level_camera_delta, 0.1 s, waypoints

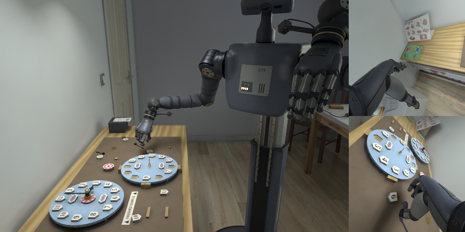R -167 543 1214, -14 99 6, -33 1 -94, 19, tips 17 24 106, 17 71 108, 7 44 74, -10 40 66, -21 39 59. L 274 151 514, 0 100 0, 66 0 75, 96, tips 15 12 123, 21 -106 124, 4 -106 125, -12 -107 122, -28 -104 102. Base. Camera 607, -1 30 95, 100 2 0

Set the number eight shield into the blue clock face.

R436502575498511497500t500500500i500500500m500500499r500500500l500500500 L500500500 B500500500
